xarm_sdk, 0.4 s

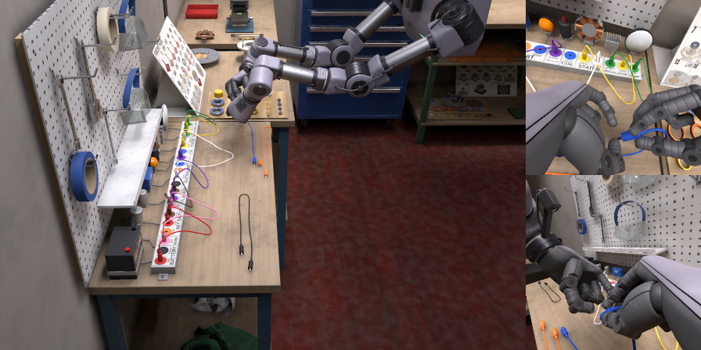R 679 -7 139, -9 77 -64, 89 35 30, 3, tips 15 37 124, 21 55 126, 5 55 125, -12 42 57, -28 39 52. L 679 25 120, -28 -71 -65, -87 -10 49, 8, tips 15 -30 108, 22 -62 109, 5 -45 64, -12 -42 57, -28 -40 51. Base. Camera 853 1713 1000, -12 -82 -56, -99 14 0
right.set_servo_cartesian([678.7, -7.4, 138.7, 155.1, -45.3, 129.7])
right.set_gripper_position(27)
right.move_thumb(14.9, 36.8, 124.1)
right.move_index(21.1, 55.1, 125.6)
right.move_middle(5.0, 54.7, 125.2)
right.move_ring(-11.6, 41.6, 56.6)
right.move_little(-27.5, 39.2, 51.7)
left.set_servo_cartesian([679.3, 24.7, 120.1, 143.2, -35.8, -59.6])
left.set_gripper_position(70)
left.move_thumb(14.8, -30.4, 108.2)
left.move_index(22.2, -61.7, 109.5)
left.move_middle(5.0, -44.8, 63.9)
left.move_ring(-11.7, -42.2, 56.9)
left.move_little(-27.6, -39.5, 51.5)
base.move(0.0, 0.0, 0.0)

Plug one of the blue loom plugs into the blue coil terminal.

right.set_servo_cartesian([682.8, -44.9, 138.5, 155.1, -45.3, 129.7])
right.set_gripper_position(0)
right.move_thumb(17.8, 56.7, 116.2)
right.move_index(20.1, 44.3, 121.4)
right.move_middle(5.0, 45.3, 120.3)
right.move_ring(-11.6, 42.3, 56.0)
right.move_little(-27.3, 39.5, 51.1)
left.set_servo_cartesian([691.7, 87.2, 107.6, 160.5, -23.8, -70.7])
left.set_gripper_position(91)
left.move_thumb(15.8, -28.6, 108.2)
left.move_index(21.8, -63.9, 109.5)
left.move_middle(5.0, -43.9, 73.0)
left.move_ring(-11.6, -40.6, 65.4)
left.move_little(-27.5, -38.1, 57.6)
base.move(0.1, 0.1, 0.0)
